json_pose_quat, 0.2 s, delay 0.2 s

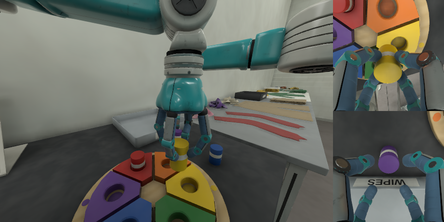R 568 -76 86, 0 0 -100, 16 99 -1, 53, tips 0 -34 123, 34 0 123, 0 33 123, -33 0 123. L 353 -43 120, 0 1 -100, 84 -54 -1, 29, tips 0 20 123, 21 0 123, 0 -22 123, -21 0 123. Base. Camera 171 -6 242, 96 -6 -27, -7 -100 0
{"right": {"position": [0.568, -0.076, 0.086], "rotation": [0.002, -0.081, -0.997, 0.002], "gripper": 0.053, "thumb": [0.000, -0.034, 0.123], "index": [0.034, 0.000, 0.123], "middle": [0.000, 0.033, 0.123], "ring": [-0.033, 0.000, 0.123]}, "left": {"position": [0.353, -0.043, 0.120], "rotation": [0.004, -0.879, -0.477, 0.000], "gripper": 0.029, "thumb": [0.000, 0.020, 0.123], "index": [0.021, 0.000, 0.123], "middle": [0.000, -0.022, 0.123], "ring": [-0.021, 0.000, 0.123]}, "base": [0.000, 0.000, 0.000]}

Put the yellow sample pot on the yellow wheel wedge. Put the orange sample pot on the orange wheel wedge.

{"right": {"index": [0.033, 0.000, 0.123]}, "left": {"position": [0.351, -0.068, 0.095], "rotation": [0.003, -0.879, -0.477, -0.001], "gripper": 0.014, "thumb": [0.000, 0.012, 0.120], "index": [0.007, -0.002, 0.117], "middle": [0.003, -0.008, 0.117], "ring": [-0.010, -0.002, 0.118]}}
